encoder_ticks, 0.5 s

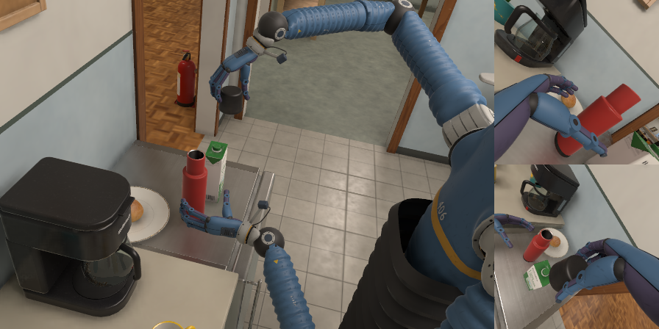R joints 126 64 -119 112 -83 52 -166, 681 -340 327, 0 0 -100, 85 53 0, 77, tips 14 0 145, 22 91 143, 6 92 143, -11 86 139. L joints 20 17 -50 112 -43 -48 152, 689 -108 98, 64 -76 0, -76 -64 0, 116, tips 18 27 139, 23 -111 142, 6 -110 142, -10 -111 137. Torso joints 477. Camera 464 827 958, 10 -80 -60, -97 -21 12
3482,2780,689,3318,1099,2638,157,77,14,0,145,22,91,143,6,92,143,-11,86,139,2279,2237,1481,3317,1561,1507,3783,116,18,27,139,23,-111,142,6,-110,142,-10,-111,137,477

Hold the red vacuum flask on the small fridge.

3482,2780,689,3318,1099,2638,157,62,16,36,146,20,61,138,5,76,141,-10,82,138,2279,2237,1481,3317,1562,1507,3783,116,15,27,138,23,-111,142,6,-111,142,-10,-112,137,477
